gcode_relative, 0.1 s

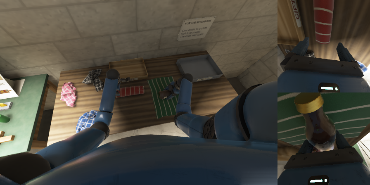R 471 -328 47, 0 47 -88, -100 -1 0, 69. L 554 60 128, 17 0 -99, -97 17 -17, 94. Base. Camera 95 -13 865, 47 -9 -88, -19 -98 0

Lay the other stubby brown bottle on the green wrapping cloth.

T1 G91 G1 X0.1 Y1.9 Z-4.7 A0.4 B0.0 C-0.1 S59.5
T2 G91 G1 X0.0 Y0.0 Z0.0 A0.0 B0.0 C0.0 S94.0
